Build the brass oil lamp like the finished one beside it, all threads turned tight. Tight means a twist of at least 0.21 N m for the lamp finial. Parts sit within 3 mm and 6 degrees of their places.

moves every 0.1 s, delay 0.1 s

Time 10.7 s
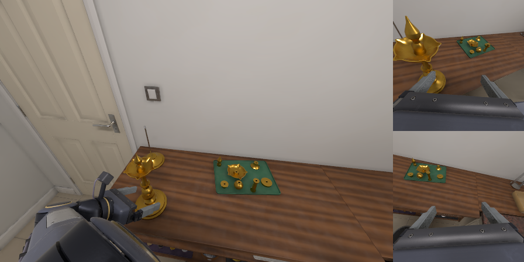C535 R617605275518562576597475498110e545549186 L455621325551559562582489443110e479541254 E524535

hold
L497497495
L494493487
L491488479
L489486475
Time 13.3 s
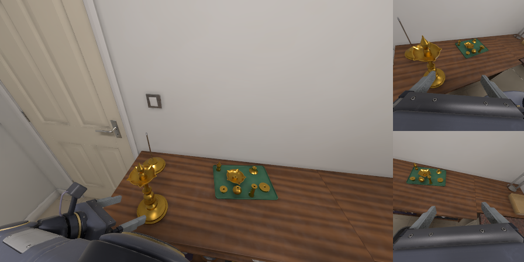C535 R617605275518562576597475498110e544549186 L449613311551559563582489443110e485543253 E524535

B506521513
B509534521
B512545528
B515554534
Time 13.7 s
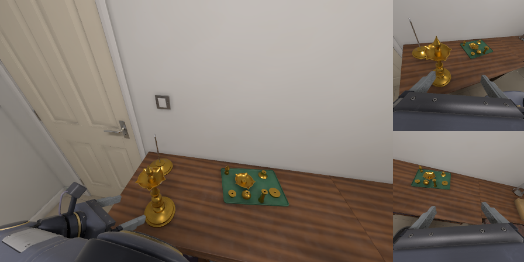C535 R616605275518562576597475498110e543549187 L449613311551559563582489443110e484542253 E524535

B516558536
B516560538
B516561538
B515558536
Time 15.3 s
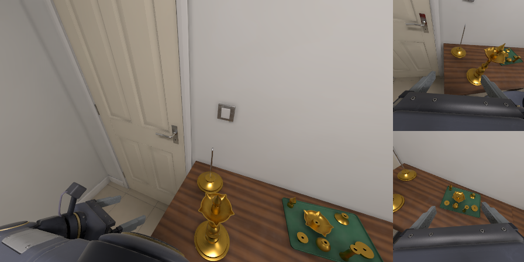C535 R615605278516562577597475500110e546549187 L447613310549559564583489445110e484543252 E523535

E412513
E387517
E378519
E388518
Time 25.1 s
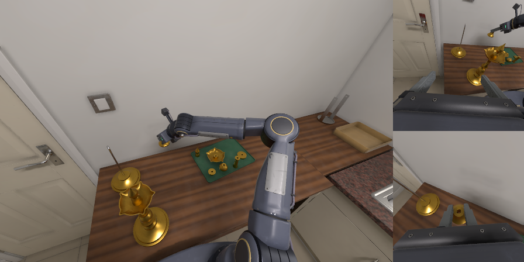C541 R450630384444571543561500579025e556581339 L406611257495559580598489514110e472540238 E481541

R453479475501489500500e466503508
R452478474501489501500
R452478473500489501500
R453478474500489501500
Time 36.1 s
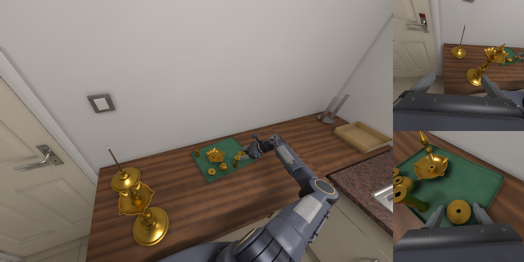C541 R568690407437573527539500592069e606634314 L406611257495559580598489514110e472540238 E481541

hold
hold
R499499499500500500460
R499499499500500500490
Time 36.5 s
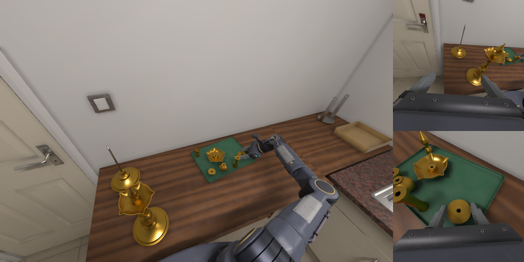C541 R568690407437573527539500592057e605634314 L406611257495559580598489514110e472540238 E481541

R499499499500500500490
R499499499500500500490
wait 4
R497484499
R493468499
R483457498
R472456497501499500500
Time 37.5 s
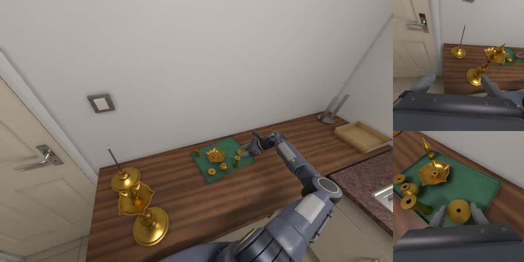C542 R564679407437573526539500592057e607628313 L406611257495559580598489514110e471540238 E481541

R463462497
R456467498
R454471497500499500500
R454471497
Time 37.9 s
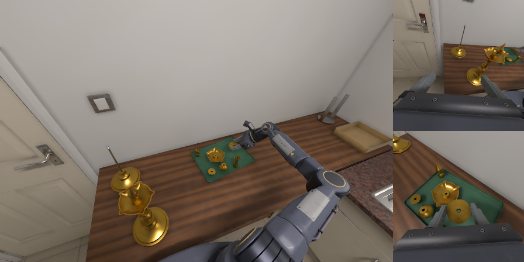C541 R549666406437573526538500592057e607621315 L406611257495559580598489514110e472540238 E481541

R454472496500499501500
R452473494
R452475492500499500500
R452476491
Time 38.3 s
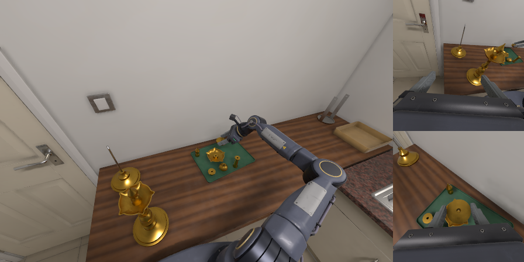C541 R526654404437574525537500593057e601611321 L406611257495559580598489514110e472540238 E481541

R452477490500499500500
R452478488
R452479485501499501500
R451480484501499501500
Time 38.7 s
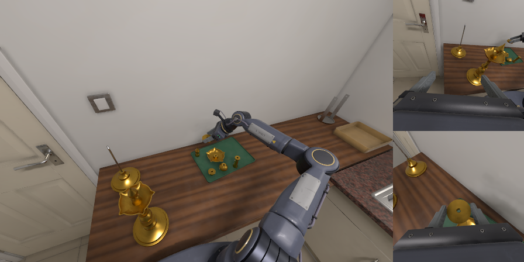C542 R506646400437573524536500593057e595604327 L406611257495559580598489514110e472540238 E481541

R451481483500499500500
R452483482500499500500
R452485480
R453485479500499500500
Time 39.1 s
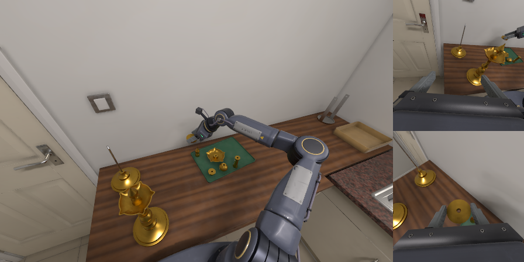C542 R487640394436573524535500594057e588597331 L406611257495559580598489514110e472540238 E481541

R452485479
R451485479500499500500
R453486479
R452485479501499501500
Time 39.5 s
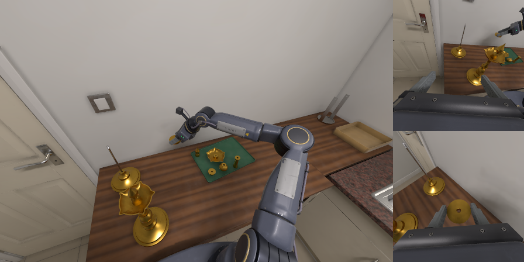C542 R464633384436574522534500594057e572588337 L406611257495559580598489514110e472540238 E481541

R453485479
R453485479500499500500
R453485479500499500500
R453486480
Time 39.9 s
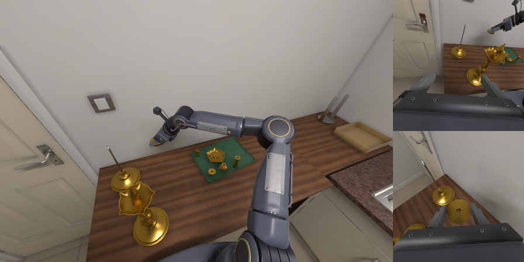C541 R443628376436574522532500595057e556582340 L406611257495559580598489514110e472540238 E481541

R452485479500499501500
R453486479500499500500e458498503
R453486479
R455486480500499500500
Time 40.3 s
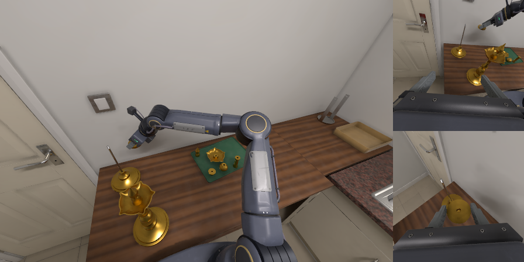C542 R422622367436574521531500595057e537580341 L406611257495559580598489514110e472540238 E481541

R463487483
R473491487
R486494493
hold
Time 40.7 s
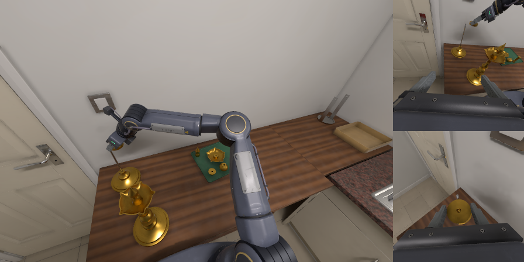C541 R410618362436574520531500595057e525579339 L406611257495559580598489514110e473540238 E481541

hold
hold
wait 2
R502499499
hold
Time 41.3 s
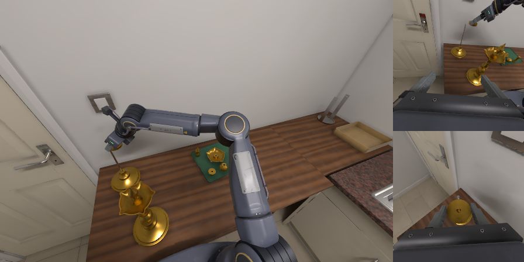C541 R410618362436574520531500595057e525579340 L406611257495559580598489514110e472540238 E481541

R502499499
hold
hold
hold
R488498503
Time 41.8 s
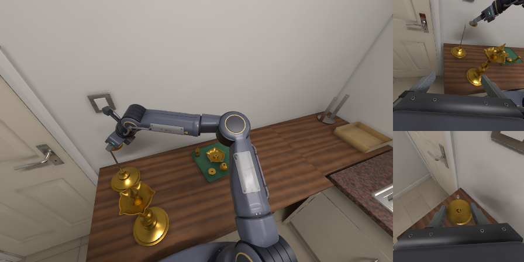C541 R410619362436574521531500595057e526579340 L406611257495559580598489514110e472540238 E481541

R476498507
R474500507
R479501506501500501500
R487502503
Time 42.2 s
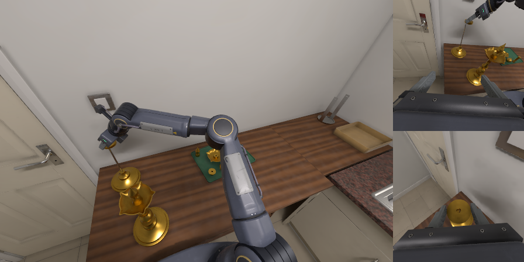C541 R401619365436574520530500595057e517582339 L406611257495559580598489514110e473540238 E481541

R494503501
R499503500
R501505500
R501514499
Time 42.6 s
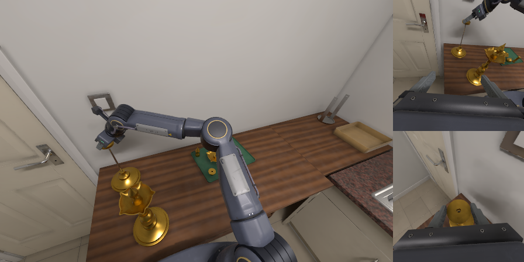C541 R398621366435573521531500595057e513585339 L406611257495559580598489514110e473540238 E481541

R501521498
R501515499
hold
hold
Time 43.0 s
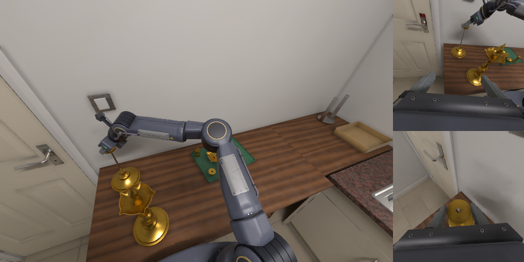C541 R398628366435573521530500595057e514587340 L406611257495559580598489514110e473540238 E481541

hold
hold
R501512499
R501527499
R501537499
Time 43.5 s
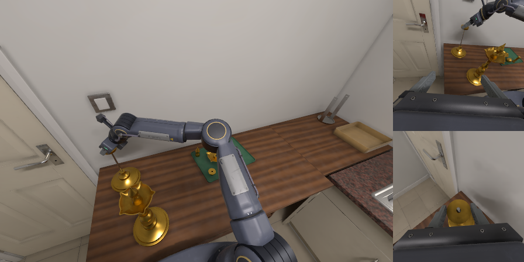C541 R398634366435573521530500595057e514589341 L406611257495559580598489514110e472540238 E481541

R501538499
R501539499
R502541499
R502540499
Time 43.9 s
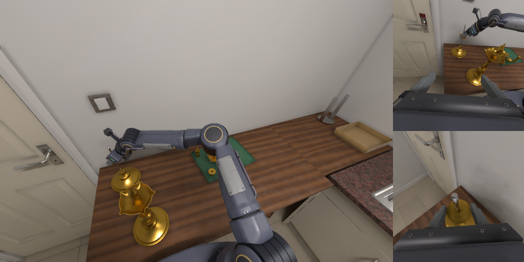C541 R398649366435573521530500595057e513594343 L406611257495559580598489514110e473540238 E481541

R501539499
R501536499
R501531499
R501521499
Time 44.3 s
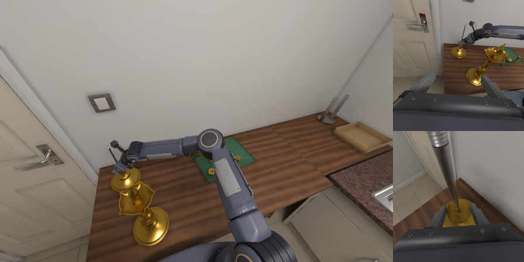C541 R398667365435573521530500595057e511603344 L406611257495559580598489514110e473540238 E481541

R502514499
R501506499
R501501499
hold
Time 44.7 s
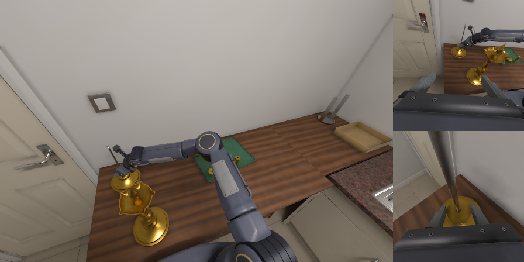C541 R398671366435573521530500595057e511605345 L406611257495559580598489514110e472540238 E481541

hold
R501499499500500500517
hold
hold
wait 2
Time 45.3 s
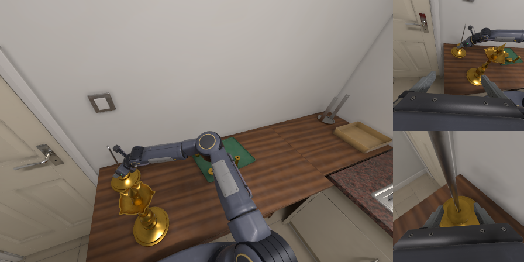C541 R398671365435573521530500595074e511605345 L406611257495559580598489514110e472540238 E481541

hold
R508497497
R521492494
R534487491500502500500
R544485490500503500500e537473502
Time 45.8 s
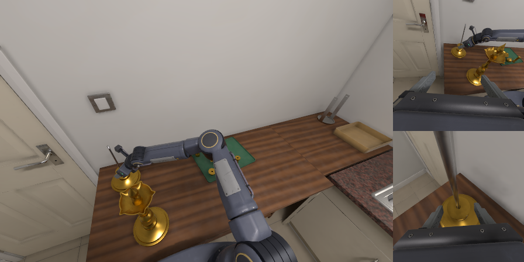C541 R404669364435573521531500595074e518599345 L406611257495559580598489514110e473540238 E481541

R550486491500504500500e542472500
R551490495500506500500e541476498
R552494499500508500500e541480496
R553498502499509500500e541485495
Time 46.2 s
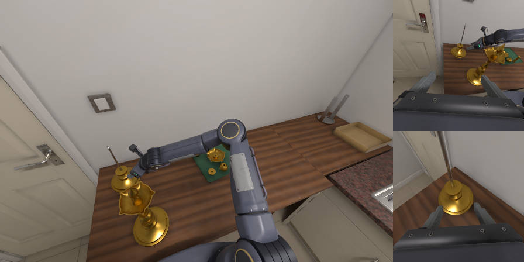C541 R425664361437573526538500592074e535588345 L406611257495559580598489514110e472540238 E481541

R554501506499510499497e540489494
R553503509500511499500e540495494
R553505510500511500500
R552505510500511500500
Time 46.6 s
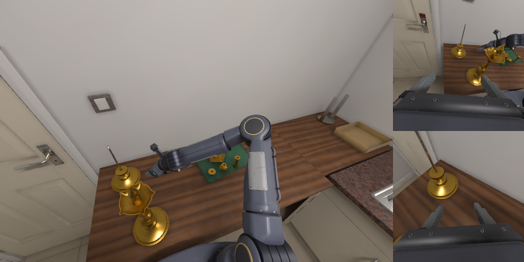C541 R448665364442573535552500585074e553585342 L406611257495559580598489514110e472540238 E481541

R552505511500511500500
R552505510500511500500
R554505510500512500500
R553505510500512500500e536501484
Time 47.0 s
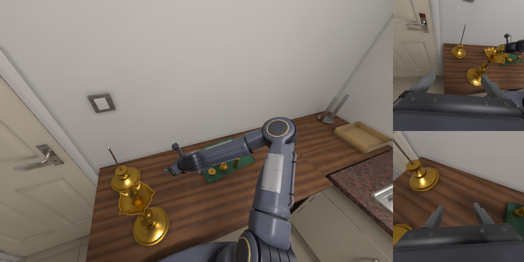C541 R471667369448573544565501576071e570584336 L406611257495559580598489514110e472540238 E481541

R552505510500512499500e534502483
R552505510500511499500
R552505510500511500497
R553505510501512500497
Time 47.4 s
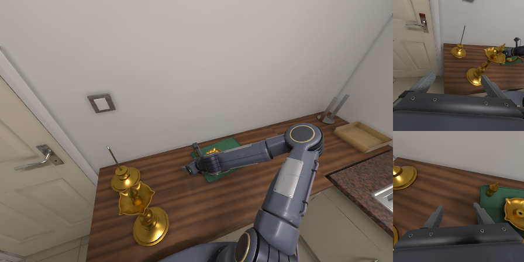C541 R493670374457573553578500563071e584584327 L406611257495559580598489514110e472540238 E481541

R553505510501512500500
R553505510500512500500
R552504510500511500500
R552504510500511499500
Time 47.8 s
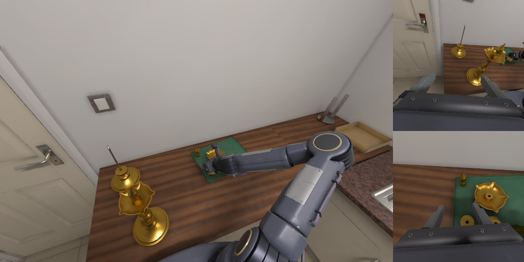C541 R514672378465573559586500550068e593584320 L406611257495559580598489514110e472540238 E481541

R547504508500510499500
R537503506500508500500
R524502504500506500500
R511500502
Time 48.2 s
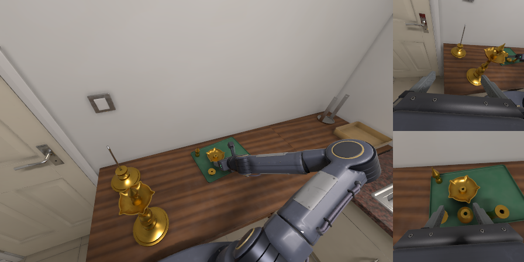C541 R533674382474573563593500537068e599582311 L406611257495559580598489514110e472540238 E481541

hold
hold
hold
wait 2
R498500499
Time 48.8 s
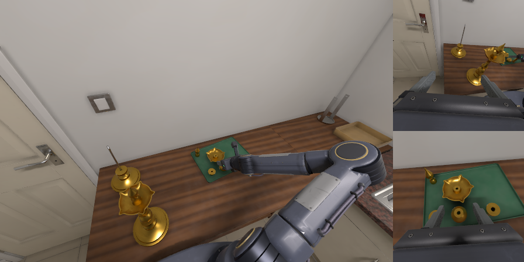C541 R536674382476573564594500535068e600582310 L406611257495559580598489514110e472540238 E481541

R497500499
hold
hold
hold
R500510499
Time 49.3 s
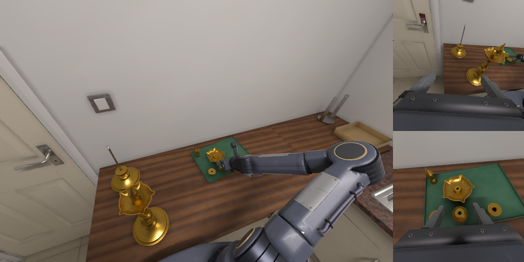C541 R536674382476573564594500535068e600582310 L406611257495559580598489514110e472540238 E481541

R500521498
R500526499
R501524499
R500518499
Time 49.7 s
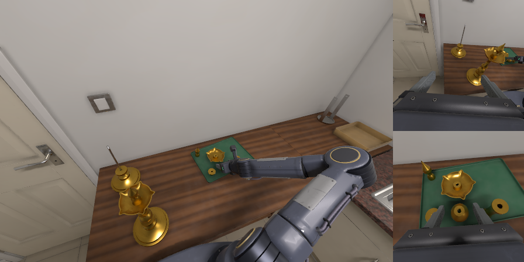C541 R536683382476573564594500535068e603594313 L406611257495559580598489514110e472540238 E481541

R499512499
R499506499
hold
hold
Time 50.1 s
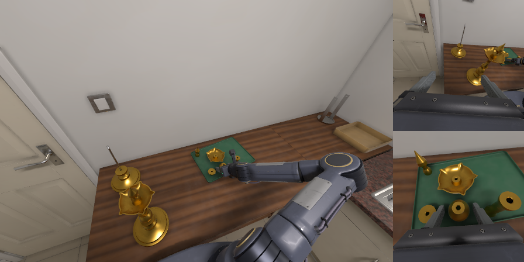C541 R536688382476573564594500535068e604598314 L406611257495559580598489514110e472540238 E481541

R499499499500500500460
R499499499500500500460
R499499499500500500460
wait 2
R500499499501500500460
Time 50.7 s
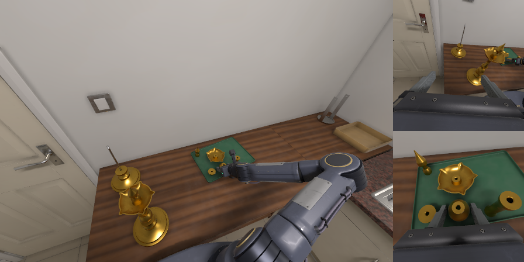C541 R536688382476573564594500535051e604598314 L406611257495559580598489514110e472540238 E481541

R500499499501500500490
R500499499500500500490
R500499499500500500490
hold
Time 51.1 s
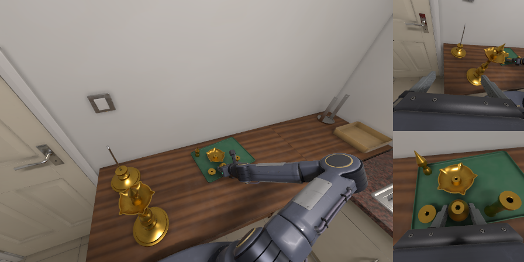C541 R536688382476573564594500535050e605599314 L406611257495559580598489514110e472540238 E481541

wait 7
R501499500
hold
hold
hold
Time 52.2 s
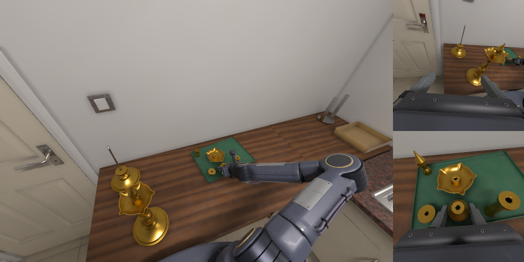C541 R536688382476573564594500535050e605599313 L406611257495559580598489514110e472540238 E481541

R497483498
R492467498500499500500
R478458496500496500500e483458498
R466458493500493500500
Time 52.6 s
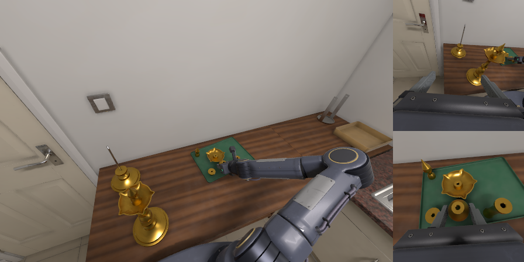C541 R534680382475573563593500536050e602591313 L406611257495559580598489514110e472540238 E481541

R455462491501491500500
R450469492501491500500
R448474491500490500500
R448474491500490500500
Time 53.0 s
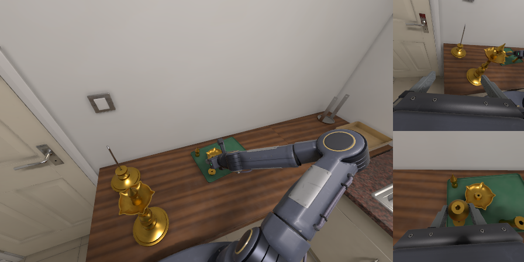C541 R512664378466574559587500549050e588574317 L406611257495559580598489514110e472540238 E481541

R448474490501490500500
R448474490501490500500e474488511
R449475490500490500500
R449475491500489501500
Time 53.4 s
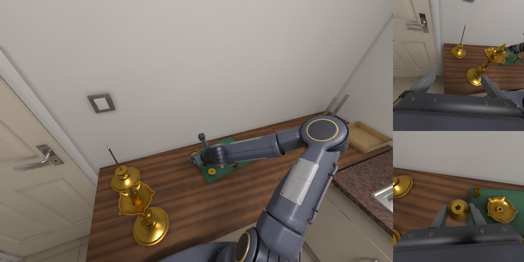C541 R490654375459574553579500561050e576568322 L406611257495559580598489514110e472540238 E481541

R449474490501489501500
R450474490501490500500
R449473490500490500500e475500513
R449474490500490501500
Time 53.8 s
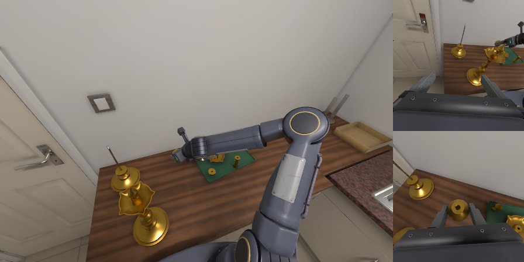C541 R471646372452574547570500572050e567566325 L406611257495559580598489514110e472540238 E481541

R449474490500490501500
R450475490501490500500
R450474490501490500500
R450474490500491501500
